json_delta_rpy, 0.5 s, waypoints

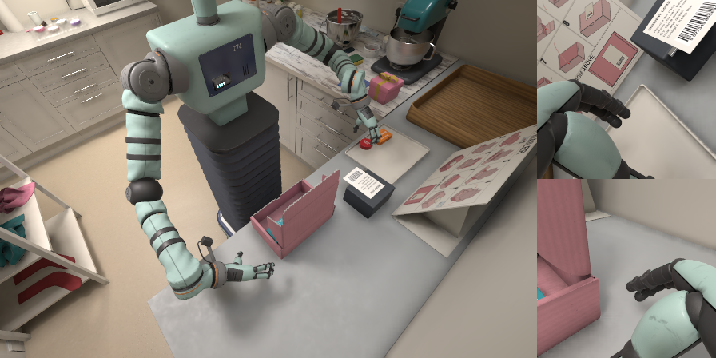R 478 -272 975, -28 63 -73, 90 44 3, 81, tips 13 -10 103, 18 89 104, 3 89 105. L 404 308 1019, 0 9 -100, -100 8 0, 70, tips 13 2 105, 18 -80 106, 4 -80 106. Base. Camera 721 -366 1676, -50 35 -79, 65 76 -7

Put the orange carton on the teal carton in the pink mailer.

{"right": {"position": {"x": -0.1, "y": 0.7, "z": 0.0}, "thumb": {"thumb_x": 0.1, "thumb_y": 0.5, "thumb_z": 0.0}, "index": {"index_x": -0.1, "index_y": -0.9, "index_z": -0.1}, "middle": {"middle_x": 0.1, "middle_y": 0.2, "middle_z": 0.0}}, "left": {"position": {"x": -30.3, "y": 155.4, "z": -18.0}, "rotation": {"roll": -5.2, "pitch": 0.3, "yaw": -0.8}, "index": {"index_x": 0.0, "index_y": -0.2, "index_z": 0.0}, "middle": {"middle_x": 0.0, "middle_y": -0.2, "middle_z": 0.0}}, "base": {"forward": -0.1, "left": 0.0, "turn_left": 0.0}}
